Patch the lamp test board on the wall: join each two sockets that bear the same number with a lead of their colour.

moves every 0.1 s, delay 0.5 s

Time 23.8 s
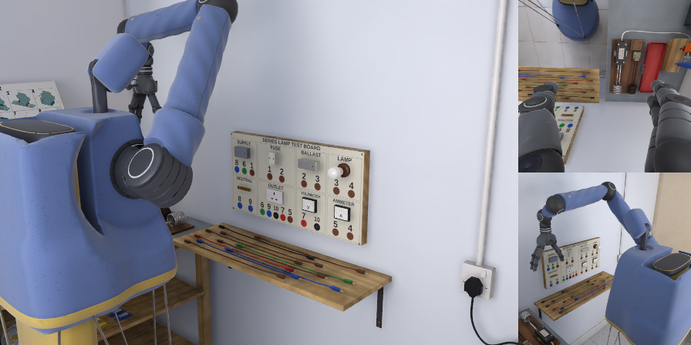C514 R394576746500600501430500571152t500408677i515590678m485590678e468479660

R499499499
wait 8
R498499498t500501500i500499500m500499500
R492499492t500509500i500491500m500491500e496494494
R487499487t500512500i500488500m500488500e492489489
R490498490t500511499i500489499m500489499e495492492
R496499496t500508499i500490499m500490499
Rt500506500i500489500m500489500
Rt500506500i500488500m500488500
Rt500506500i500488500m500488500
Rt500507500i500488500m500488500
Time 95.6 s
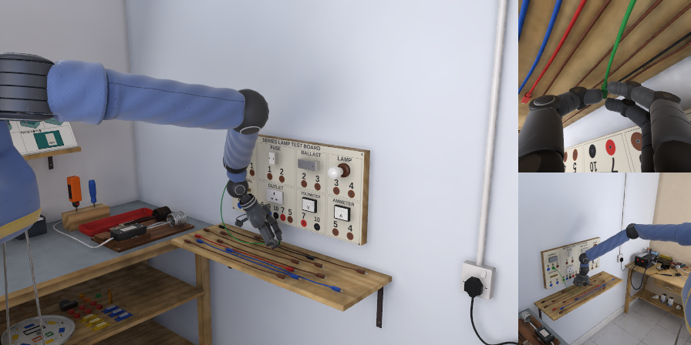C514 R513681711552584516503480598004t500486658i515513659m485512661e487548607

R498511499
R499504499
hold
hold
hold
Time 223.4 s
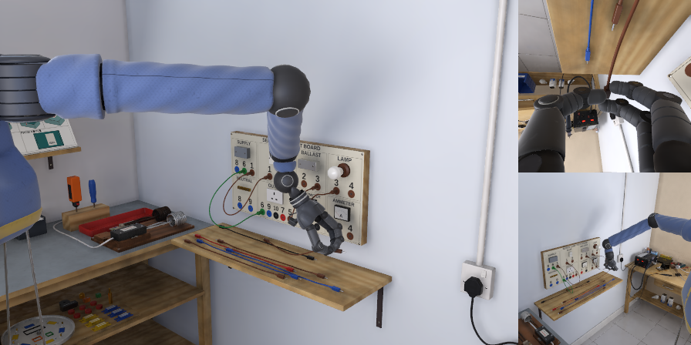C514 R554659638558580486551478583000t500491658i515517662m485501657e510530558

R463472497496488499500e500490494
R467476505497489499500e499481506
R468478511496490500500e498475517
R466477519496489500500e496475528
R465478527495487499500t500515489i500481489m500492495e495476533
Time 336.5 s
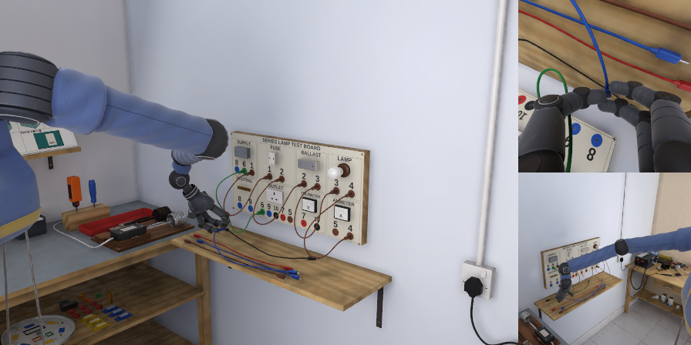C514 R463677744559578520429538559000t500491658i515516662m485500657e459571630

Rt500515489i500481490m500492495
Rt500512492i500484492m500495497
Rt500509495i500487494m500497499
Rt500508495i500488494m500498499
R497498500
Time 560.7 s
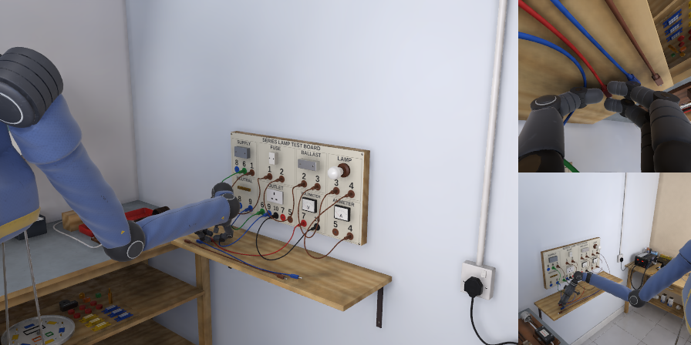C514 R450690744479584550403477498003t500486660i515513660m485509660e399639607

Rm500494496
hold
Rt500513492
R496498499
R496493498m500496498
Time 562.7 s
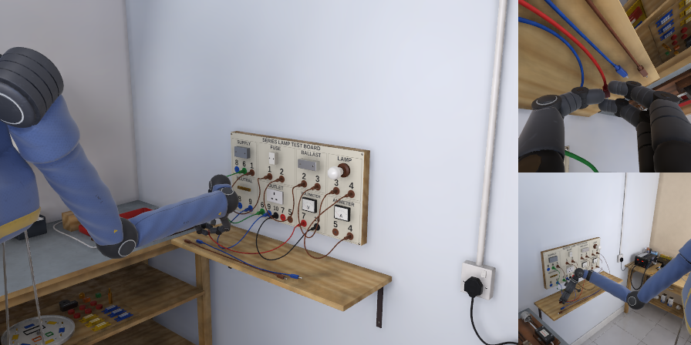C514 R448682742478584550403476498000t500489659i515514662m485501658e393638610

R499497500e519500495
Rm500497499e526500492
R499498499t500509495i500488494m500497499e529499491
Rt500508495i500489494m500498499e537499488
Rt500509494i500488493m500497498e535498489
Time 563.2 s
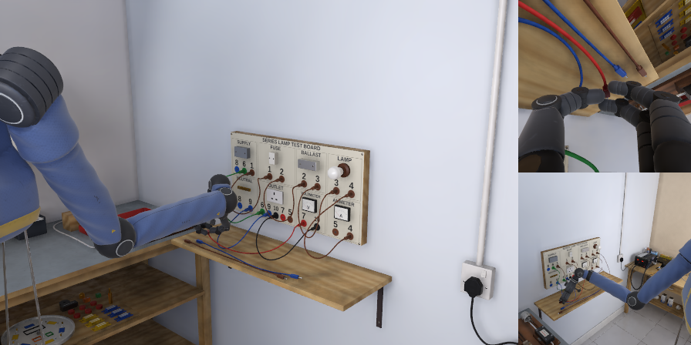C514 R447681742478584550403476498000t500489659i515514662m485501658e392638610

Rt500511493i500486492m500496497e532497490
R499498499t500513492i500485492m500494497e533496490
Rt500514491i500483491m500493496e532494490
Rt500516489i500481489m500492495e532493490
Rt500517488i500479488m500491494e533492490
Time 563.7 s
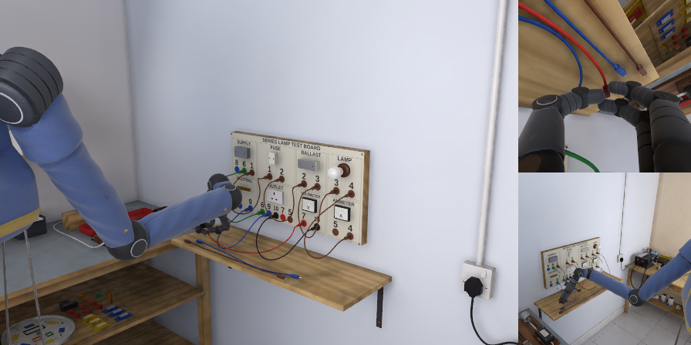C514 R447681743479584550403477498000t500489659i515514662m485500658e403639606

Re533491490
R499498499t500517488i500479487m500491494e532490491
Re531489492
Re531487493
R499497499e531486493
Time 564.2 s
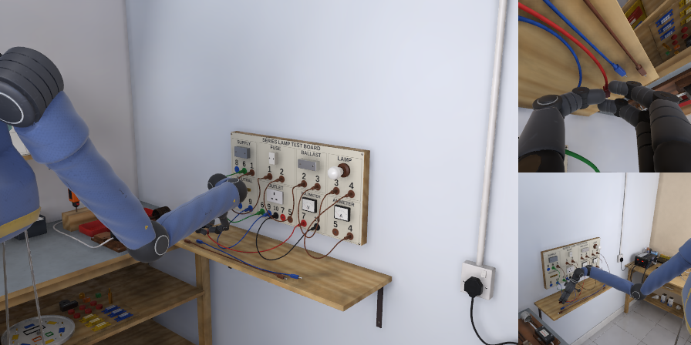C514 R447681743479584550403477498000t500490658i515515663m485500657e419637600

Re530485494
Re529483495
R499498499500499501500e528482496
Re527482497
Re526481498
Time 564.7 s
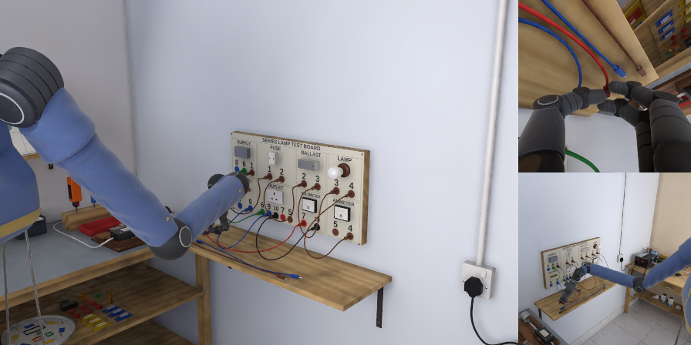C514 R447681743479584550403477498000t500490658i515515663m485499657e435633594

Re525479498
R499497499t500515490i500480488m500492495e524478499
Rt500517488i500478487m500491494e523478500
R498497498t500516489i500479488m500491495e521480500
R494489492500501501500e516488493
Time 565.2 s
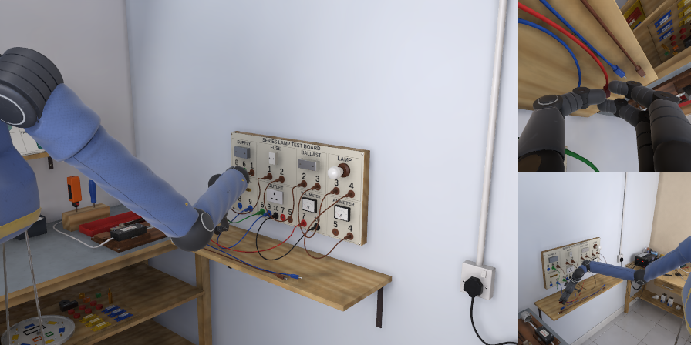C514 R447682742479584550403477498000t500490658i515515663m485499657e451625590

R489480483501503501500
R487471474501505500500t500513491i500482489m500494496
R487466468500506500500t500510494i500485491m500497498
R495465465500509501500i500484491m500496498
R502466464501512502500t500512492i500483490m500494497
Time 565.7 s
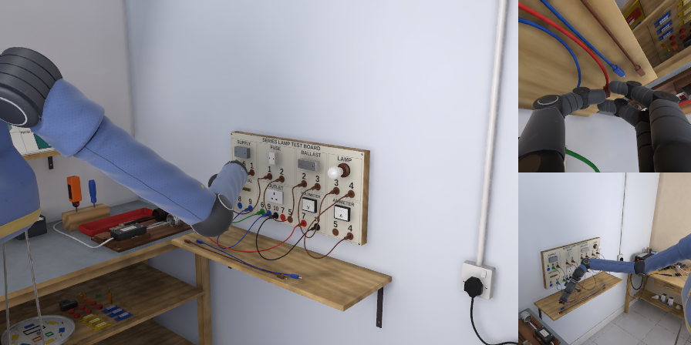C514 R447681743479584550403477498000t500490658i515515663m485499657e464614589

R510467463501514502500t500514490i500481489m500493495
R516470462501515501500t500516489i500480488m500491494
R521476462501516501500t500518488i500479487m500490494
R524481462501516502500
R528488464501517502500
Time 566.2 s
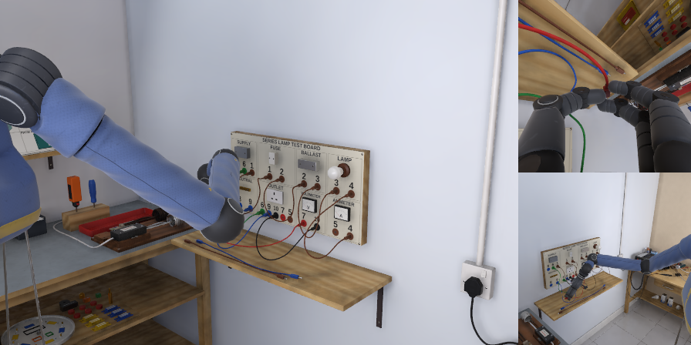C514 R443666728484583553403476509000t500490659i515515664m485500658e472614574

R532496466501518501500i500478486
R535501468501517501500e507497464
R537502469501517501500t500516488i500479487m500491494e506497465
R538504473501517501500
R541506478501517501500t500514491i500481489m500493496
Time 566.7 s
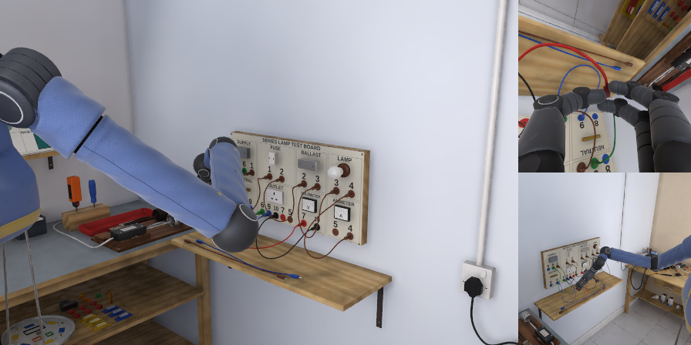C514 R453652707498581558411472536000t500490659i515515664m485499658e481612554

R540514490501514500500t500511493i500484491m500496498
R538524503501509500500t500508495i500486492m500498499
R535529514501506500500t500510493i500485491m500496497
R533529520500504500500t500512492i500483490m500494496
R532526524500502499500t500514490i500482489m500493495
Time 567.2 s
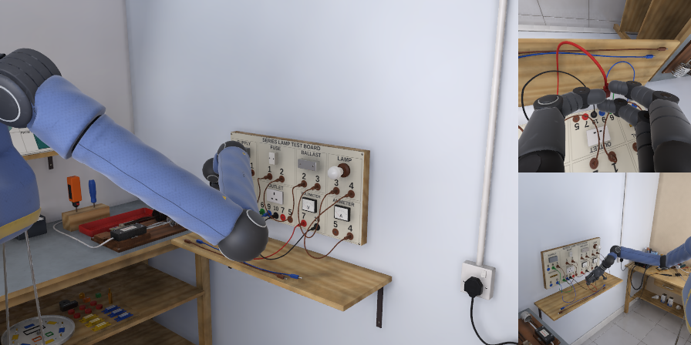C514 R474653690515580558428469562000t500490659i515515664m485499658e485610535

R531521528501501499500t500515489i500480488m500492494
R530517531t500517488i500479487m500490494
R529514531t500517487i500478486m500490493
R524510528
R519505523
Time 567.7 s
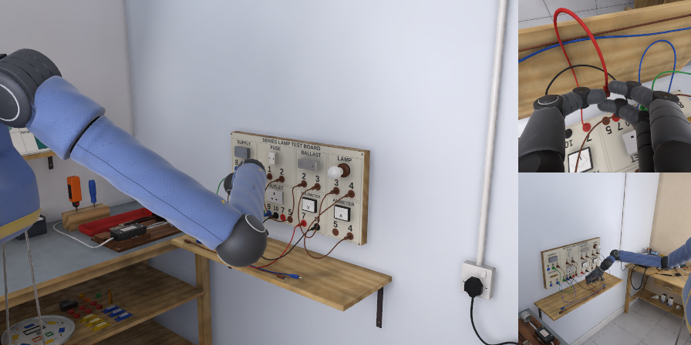C514 R496666693523580555440467573000t500490659i515515664m485499658e484612534

R509501513
R501499504
Rt500516488i500479487m500491494
Rt500513491i500482489m500494496
Rt500510494i500484491m500497498
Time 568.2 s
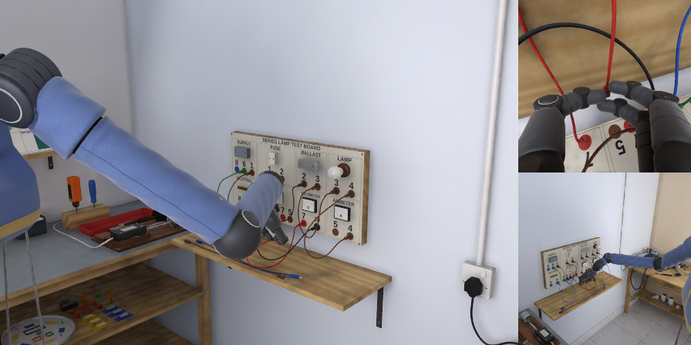C514 R513677709524580555441467574000t500490658i515515664m485499657e481613548

R498496501t500508495i500486492m500498499
R496485506500498497500
R493471512499495495500
R491464515499494494500
R492465515499494494500
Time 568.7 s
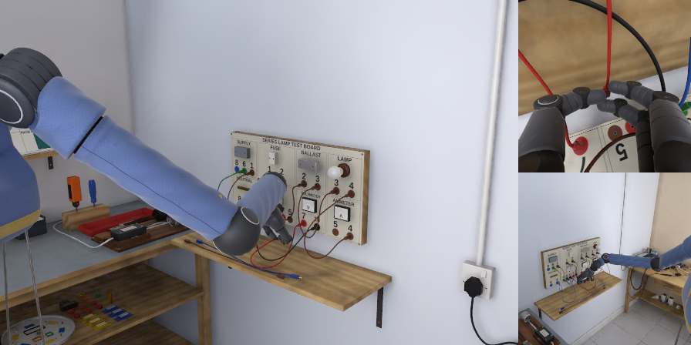C514 R515678712524580555441467573000t500490658i515515664m485499657e481613552

R495478511499496496500
R500490506
hold
hold
hold
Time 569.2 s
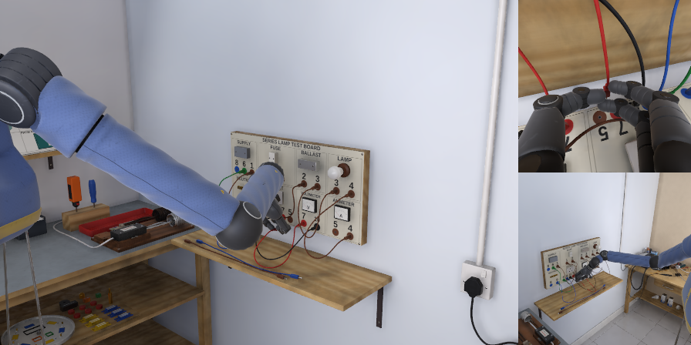C514 R513668717526578556435471570000t500490659i515515664m485500658e482610555

hold
R499498500
R501498502
R503498504
R504498504
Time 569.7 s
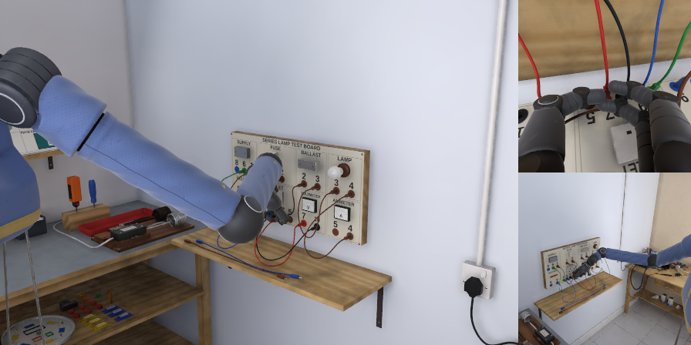C514 R513663720527578556431474568000t500490659i515515664m485500658e483608558

R503498503
R502498503
R502498503t500510493i500485491m500496497
R501498502t500512492i500483490m500494496
Rt500514491i500482490m500493496
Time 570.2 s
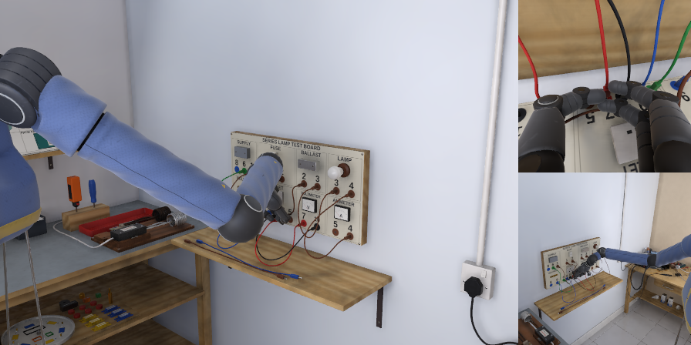C514 R514663721527578557431474568000t500490659i515515664m485500658e483607560

Rt500516489i500480488m500492495
Rt500517488i500479487m500491494
Rt500518487m500490493
hold
R499499500t500519486i500477486m500490493
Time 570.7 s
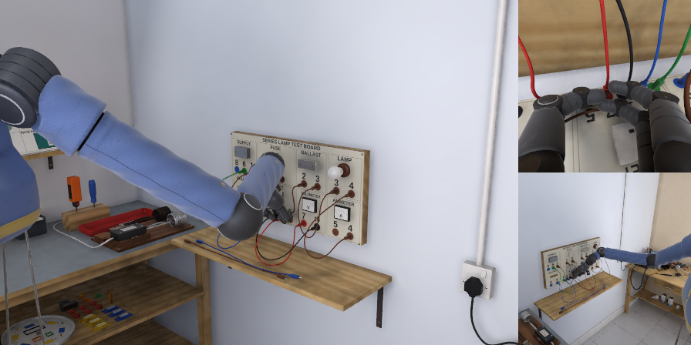C514 R515662723527578557431474568000t500490659i515515663m485499658e483607561

R501498502t500520485i500476485m500489492
R503498504
R505497506
R507497507
R507497507
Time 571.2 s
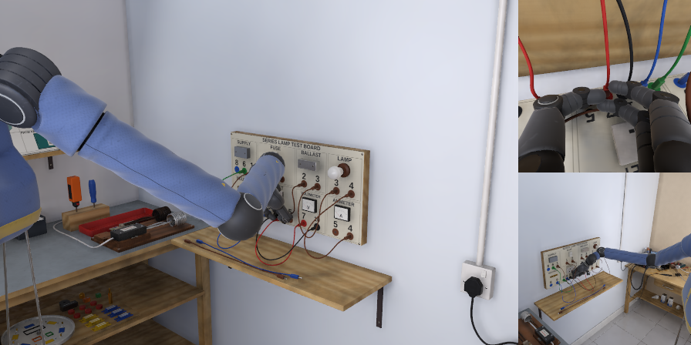C514 R515662723527578557431474568000t500490659i515515663m485499657e483607561

R505498505
hold
hold
R502498503t500517488i500478487m500492494
R498498500501502501500t500507494i500487491m500503499
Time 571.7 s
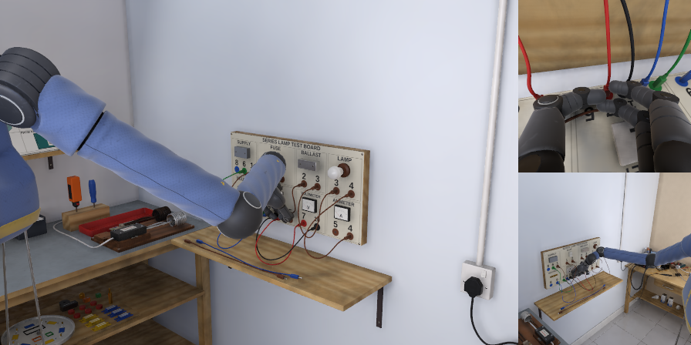C514 R516662724526578556431475568000t500491658i515515664m485498657e482606563

R497498499505504504500t500495499i500499495m500515502
R497499498509507508500t500490501i500503496m500519503
R497499497511508510500t500489502i500504498m500519504
R497499498511508510500t500493501m500516503
R497499498511509510500t500498500i500501500m500512502
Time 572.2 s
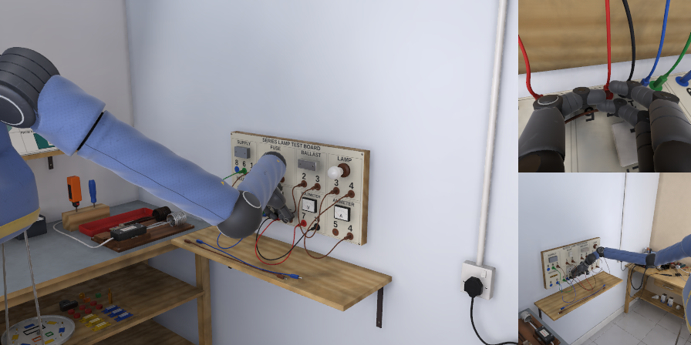C514 R517662724526578557431474568000t500490658i515515664m485498657e482606563

R497498499512509510500m500509502
R498497499512508510500t500501500m500507502
R500497498512508510500
R501498499512509510500m500504502
R501498499512510511500
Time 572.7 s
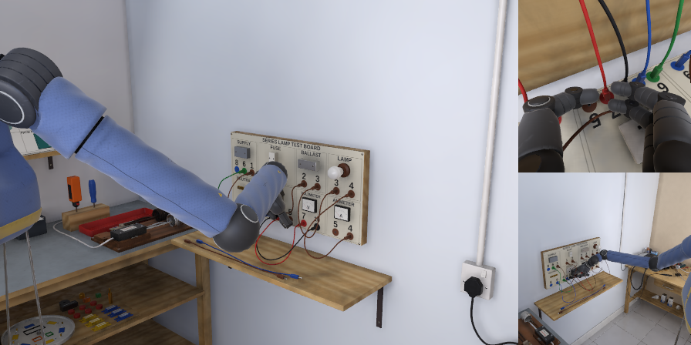C514 R516664724522572566446453570016t500479659i515518660m485518659e480612556

R502499500511509511500m500502501
R502499500511509511500m500502501
R502499500511509511500m500502501
R502500500511509511500m500502502
R502500501511509511500m500502502
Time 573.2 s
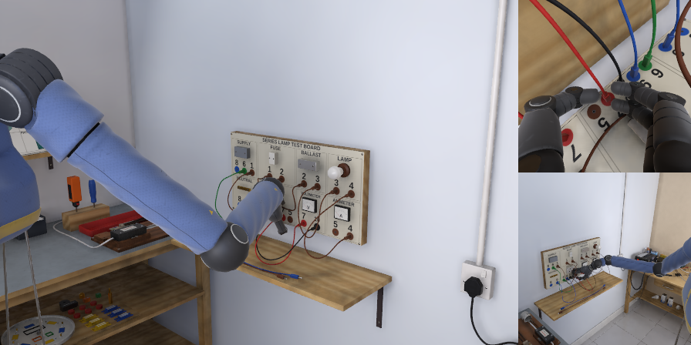C514 R514665723521561577467431564017t500480658i515518660m485522660e474621548

R502500501510509510500m500502502
R501499501506506507500
R500499500502502503500
Rm500502501
hold
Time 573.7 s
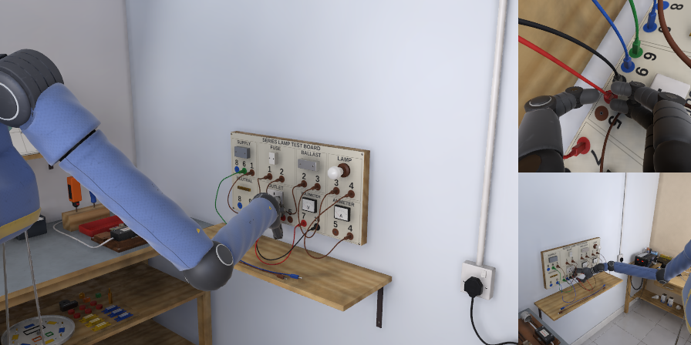C514 R515665723523548585492414551016t500480658i515518660m485519660e465631543

hold
R498500501t500504500i500496500m500496499
R497501501t500505500m500494499
R497501500499499500500i500500501m500494499
Rt500504500i500502500m500495500
Rt500503500m500495500
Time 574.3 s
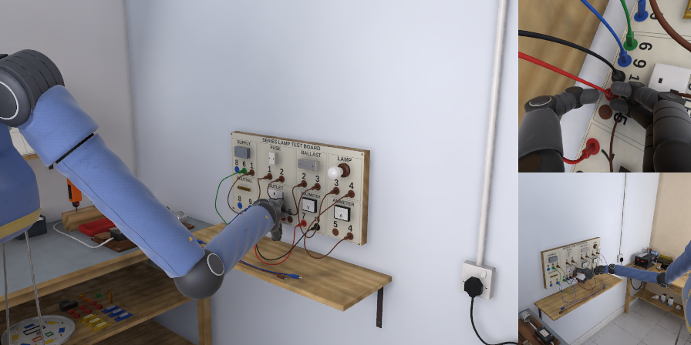C514 R516666723525543587502410544016t500480659i515518660m485519661e459636542

Rt500503500m500495500
Rt500504500m500495500
Rt500504500m500495500
R498499500t500504500m500496500
Rt500499500m500495500
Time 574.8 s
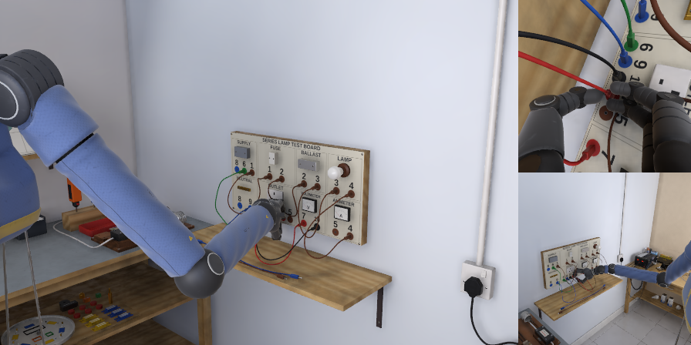C514 R515666723524544587502411545007t500486659i515517660m485514660e459636543

R500498502t500499499m500500501
R501497504t500502498i500497499m500499499
R502496505t500504498m500499499
R503496506i500497499
R505496507t500505498i500497499m500499500
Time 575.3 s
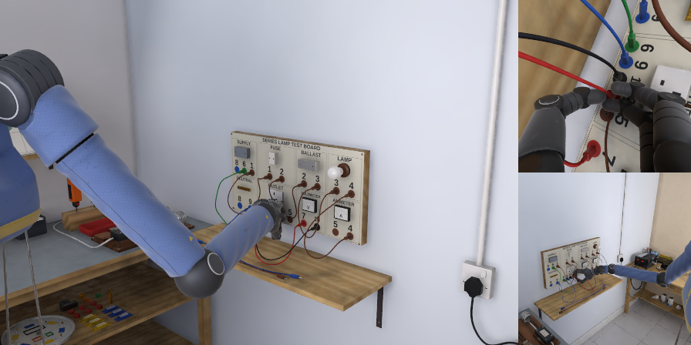C514 R515666723524544586502411545000t500491659i515518660m485506660e459636543

R506495508m500499500
Rt500506498i500497500
R504496504
hold
Rt500508496i500496498m500499500
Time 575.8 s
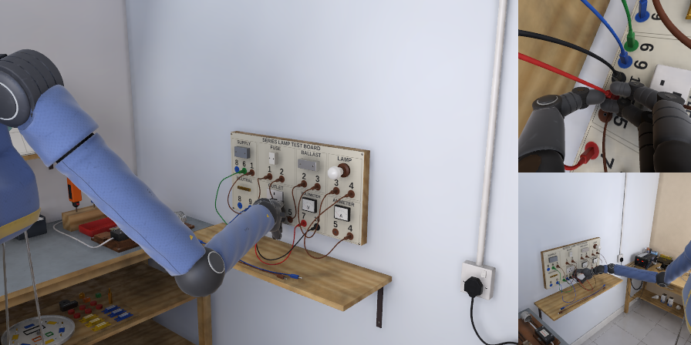C514 R516666725524544586502411545000t500490658i515517659m485504658e459635544

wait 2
R501497502i500496499m500500501
R498498500t500501499i500499500m500507502
R497498498t500494500i500501501m500513503
R497498496t500491501i500501501m500515503
Rt500491500i500501500m500515503
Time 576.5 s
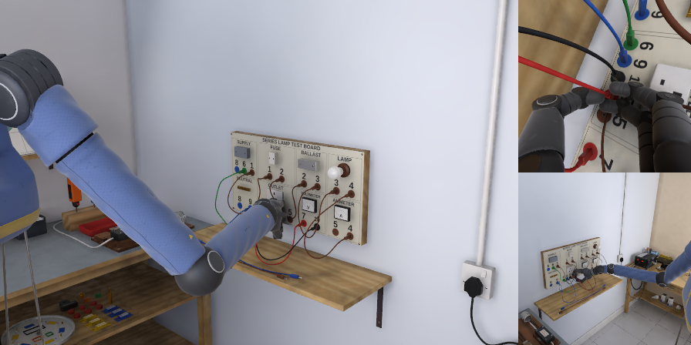C514 R516666725525543587501410544000t500489658i515516659m485502657e459635545

Rt500496501m500513503
Rt500499500m500511503
R498498500
Rt500506500m500501502
R499496500500500499500m500498501
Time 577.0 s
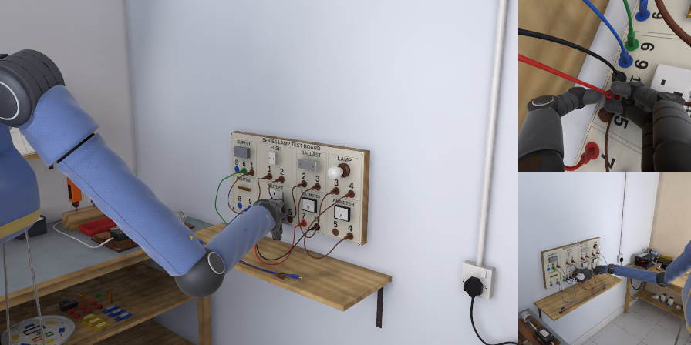C514 R516666724524544587502411545010t500483658i515519661m485512658e459635544

R499496499t500505500m500497501
Rt500504500m500496501
Rm500496501
Rt500503500m500495500
Rt500498500m500495500
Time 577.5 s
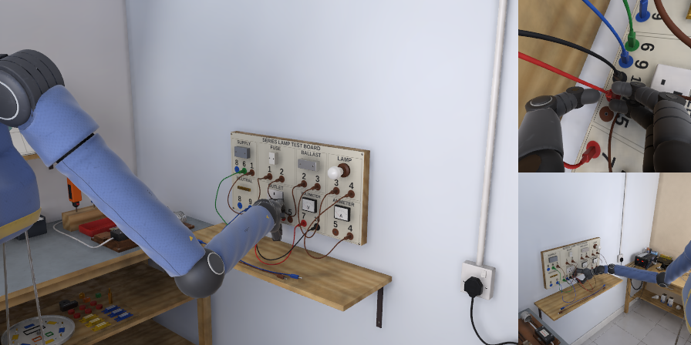C514 R516666724524544587502411545013t500483659i515519660m485517659e459636543

Rm500495500
Rm500495500
Rm500495500
R499498500m500498500
R500498501t500508495i500494497m500495496
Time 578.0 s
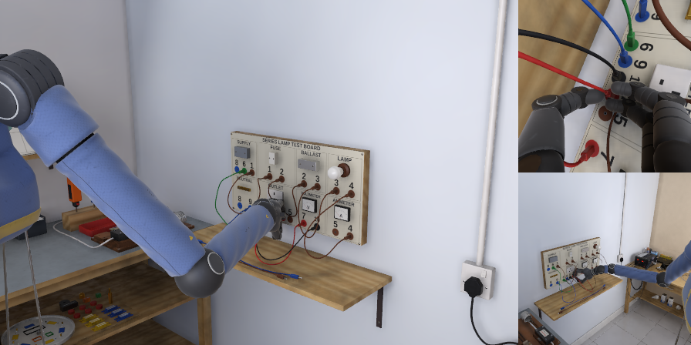C514 R516666724524544587501411545004t500488659i515518660m485511660e459635543

R500497502t500515490i500487494m500490492
R500497502t500517489i500486493m500488491
R501497502t500514492i500487494m500490494
R502495503t500515491i500486493m500490494
R502495504i500485493m500489494
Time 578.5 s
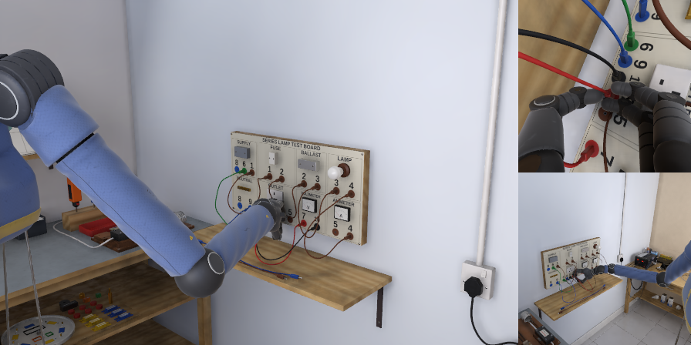C514 R516666724524544586501411545003t500486659i515518660m485505660e459635543

R503495503t500516491
hold
R503496502t500516490
Ri500485493
hold
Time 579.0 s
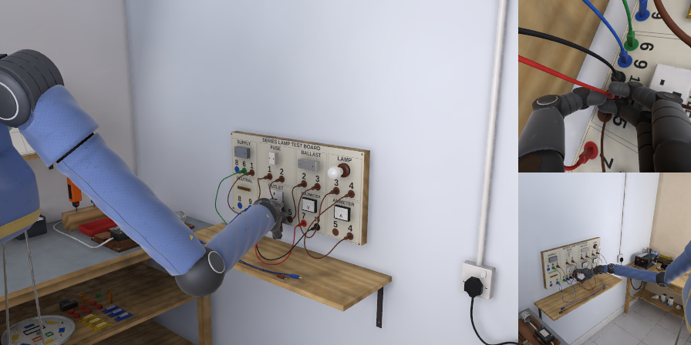C514 R516666725524544586501411545000t500491655i515515658m485500656e459635544

hold
R500497501t500514492i500487494m500492495
R498497499t500505497i500493497m500502499
R498497498t500494502i500500501m500513503
R498495497t500490503i500503501m500516503
R498492492t500490503i500503501
R499489487m500508502
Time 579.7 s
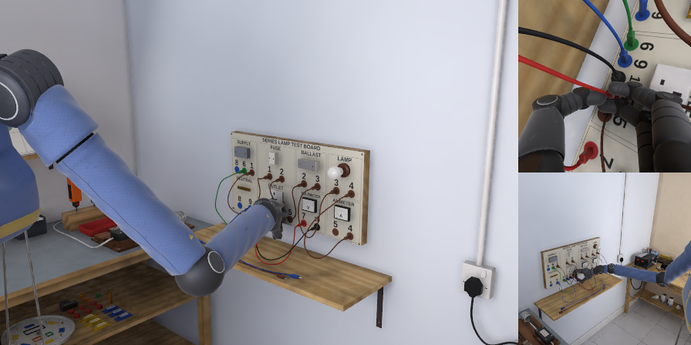C514 R516666725524544587501411545000t500491655i515515658m485500656e459635544

R500485482t500498501
R498483479m500501500
R486486470t500501500
R473490464500499499500e499501460
R468495468499493496500
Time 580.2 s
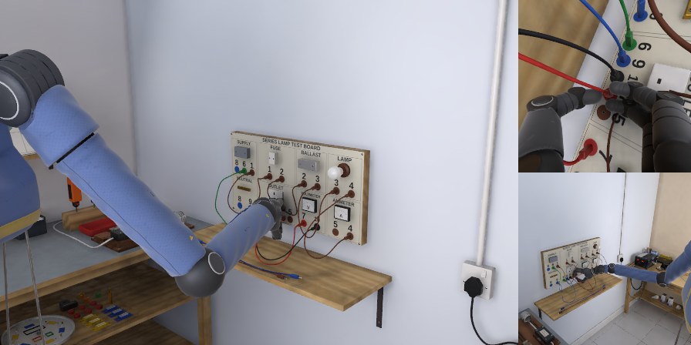C514 R516665723525544586501411545010t500483658i515517660m485514660e460635542

R468497476498487493500
R468500482497485491500
R467500485496484490500
R465500488496484491500
R463500491496483491500
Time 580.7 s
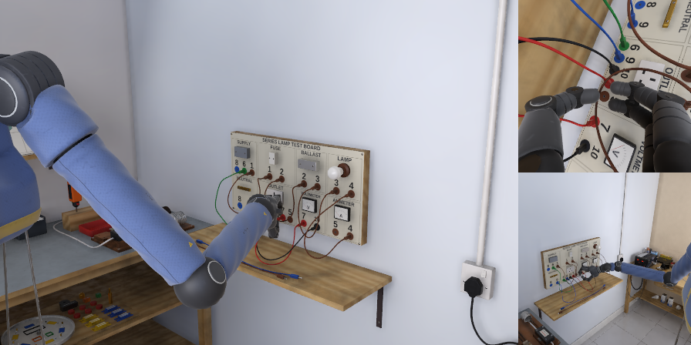C514 R511658709525544586501411545014t500481659i515518660m485517660e461635526

R463500494496483491500
R463500497496484491500
R463501500496484491500
R463501502496484491500
R464500505496484491500
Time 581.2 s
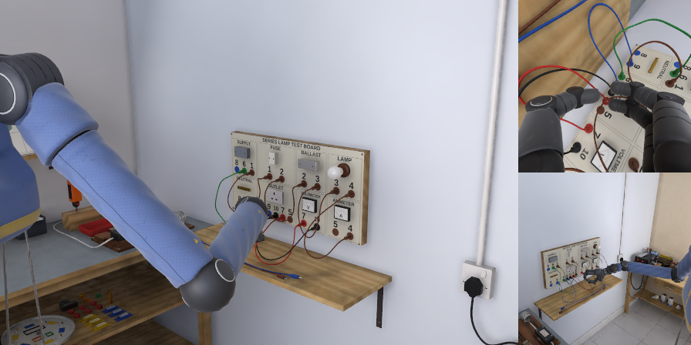C514 R495658699511546588477415547013t500481659i515518660m485517660e467628513

R464501508495484491500
R465501512495484491500
R467501514496484491500
R468501517496484492500
R470502520496484492500
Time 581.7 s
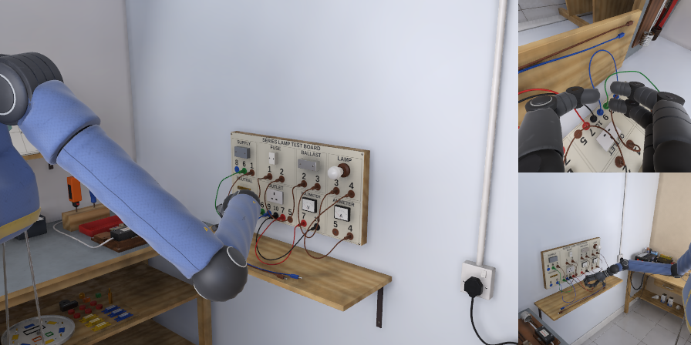C514 R473660697492553585446426541013t500481659i515518660m485517660e474622514

R472502523496484491500
R475503526496484491500
R478503528495485491500
R480504530495485491500
R483504532496484491500
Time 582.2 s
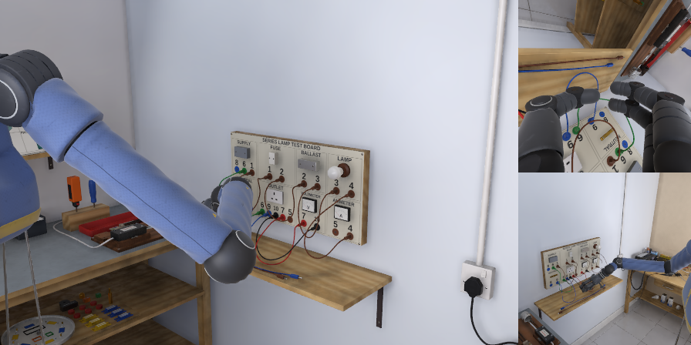C514 R454661704478561576424440527013t500481659i515518660m485517660e478619529

R487506533496485490500
R492508533496485490500
R495510532496485491500
R498510524495485491500
R500509514496486491500
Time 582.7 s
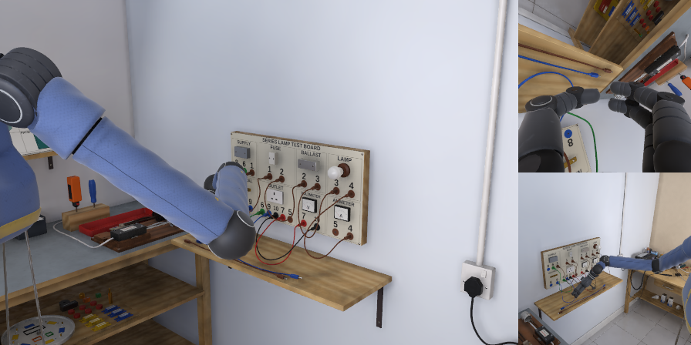C514 R440665719469571563410456505013t500481659i515518660m485517660e477615556

R501504506498492494500
hold
hold
hold
hold
